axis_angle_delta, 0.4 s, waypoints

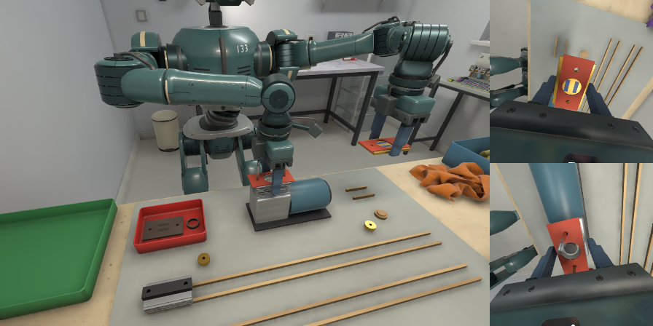R 454 56 933, -1 1 -100, 100 0 -1, 60. L 480 319 1013, 0 1 -100, 100 1 0, 57. Base. Camera 869 -106 1279, -81 19 -56, 23 97 0

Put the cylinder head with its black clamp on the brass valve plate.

right position: 0.2 -0.3 8.6
left position: 0.0 0.0 0.1; gripper: 4.6
base: 0.0 0.0 0.0
